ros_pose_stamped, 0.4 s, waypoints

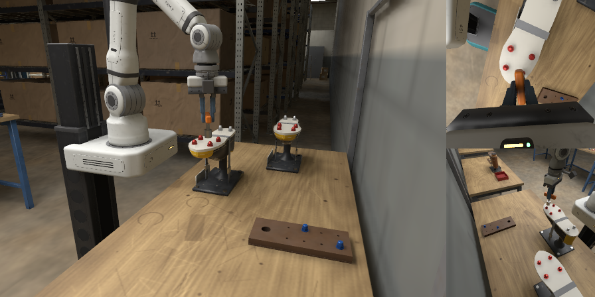R 412 -95 266, 0 1 -100, 91 42 1, 15. Camera 717 -894 442, -29 91 -30, 95 31 0
pose: {position: {x: 0.4117, y: -0.0948, z: 0.2664}, orientation: {x: 0.539, y: 0.842, z: 0.004, w: 0.000}}
gripper: {position: 0.0152}

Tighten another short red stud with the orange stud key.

pose: {position: {x: 0.3950, y: -0.0942, z: 0.2665}, orientation: {x: 0.147, y: 0.989, z: 0.004, w: -0.001}}
gripper: {position: 0.0000}
